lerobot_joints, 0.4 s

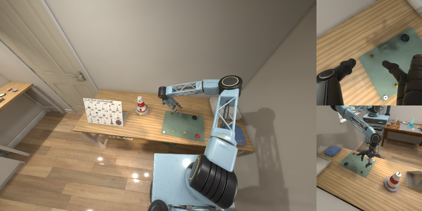R joints 29 79 67 108 70 -80 36, 745 100 221, 33 -31 -89, -69 -73 0, 75, tips 0 -50 176, 30 120 161, 0 48 178, -30 123 158. Torso joints 745. Camera 16 206 1090, 63 2 -78, 3 -100 0
{"j1.pos": 29.5, "j2.pos": 79.3, "j3.pos": 67.0, "j4.pos": 108.2, "j5.pos": 70.0, "j6.pos": -79.9, "j7.pos": 36.2, "grip.pos": 49, "thumb_x.pos": 0.0, "thumb_y.pos": -50.4, "thumb_z.pos": 175.9, "index_x.pos": 30.3, "index_y.pos": 120.4, "index_z.pos": 160.8, "middle_x.pos": 0.0, "middle_y.pos": 47.9, "middle_z.pos": 178.3, "ring_x.pos": -30.3, "ring_y.pos": 123.3, "ring_z.pos": 158.3, "t1.pos": 744.7}

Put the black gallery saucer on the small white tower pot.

{"j1.pos": 41.6, "j2.pos": 79.3, "j3.pos": 62.5, "j4.pos": 114.4, "j5.pos": 62.5, "j6.pos": -71.2, "j7.pos": 27.8, "grip.pos": 50, "thumb_x.pos": 0.0, "thumb_y.pos": -51.2, "thumb_z.pos": 175.9, "index_x.pos": 30.3, "index_y.pos": 124.9, "index_z.pos": 156.5, "middle_x.pos": 0.0, "middle_y.pos": 47.6, "middle_z.pos": 178.3, "ring_x.pos": -30.3, "ring_y.pos": 125.1, "ring_z.pos": 156.8, "t1.pos": 745.5}
